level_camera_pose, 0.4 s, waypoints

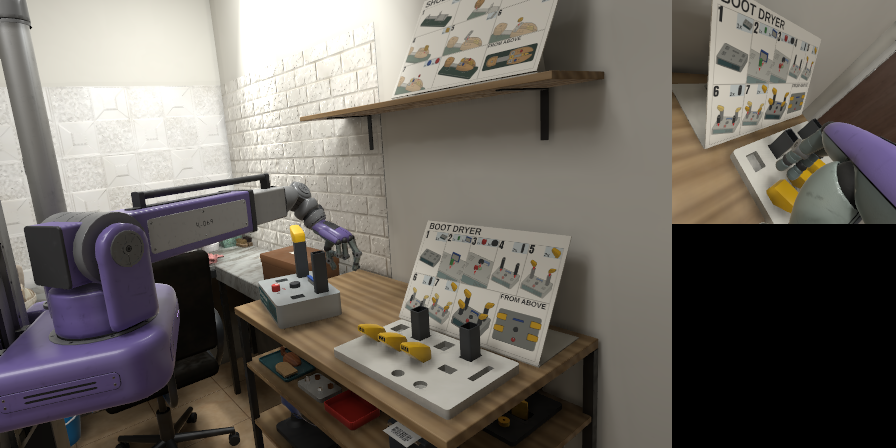R -8 338 1174, 5 100 -1, 88 -5 -46, 53, tips 15 14 122, 24 82 123, 6 82 123, -9 32 78, -18 32 71. Camera 529, -2 19 98, 100 9 0
R498584544505600499588495454053t500500500i500500500m500500500r500500500l500500500

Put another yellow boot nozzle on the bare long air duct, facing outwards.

R515611516510599488559484421053m500499500l501500500
